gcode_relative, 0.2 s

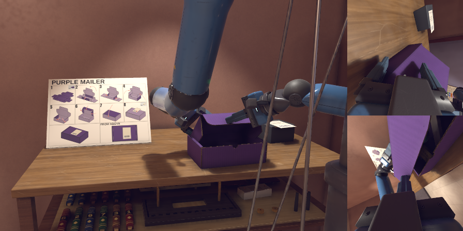R 377 33 170, 74 49 -45, -38 -24 -89, 0. L 556 39 92, -2 -81 -58, -49 -50 72, 87. Base. Camera -471 451 380, 94 -26 -21, -26 -96 0

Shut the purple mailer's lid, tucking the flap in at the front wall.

T2 G91 G1 X-6.5 Y-1.6 Z0.1 A-0.1 B-1.7 C-1.5 S87.4
